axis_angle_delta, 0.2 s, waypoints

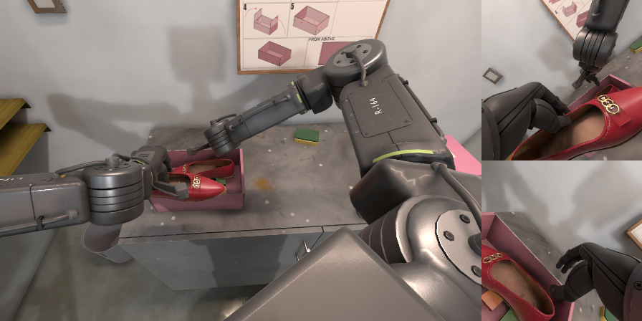R 569 -252 945, 15 -7 -99, 91 -38 17, 29, tips 12 18 104, 20 60 105, 5 60 105, -8 34 55, -18 33 50. L 455 -71 1071, 23 -13 -97, -85 46 -26, 0, tips 12 -32 104, 19 -43 106, 5 -44 105, -9 -36 47, -18 -35 42. Base. Head -34 50. Camera 119 -43 1463, 53 -36 -77, -56 -83 0

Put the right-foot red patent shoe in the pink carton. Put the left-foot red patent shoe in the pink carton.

right position: 0.4 -5.4 0.5; rotation: -0.01 -0.56 -0.83 0.7; thumb: 0.0 -0.1 0.0; middle: 0.0 0.0 0.0; ring: 0.0 0.1 -0.1; little: 0.0 0.0 0.0
left position: 4.5 -4.1 -5.0; rotation: 0.01 -0.29 -0.96 1.7; thumb: 0.6 -3.1 -1.8; index: -0.4 1.6 -0.8; middle: 0.0 1.0 -0.5; ring: 0.0 0.0 0.0; little: 0.1 0.1 0.1
base: 0.1 0.1 0.0
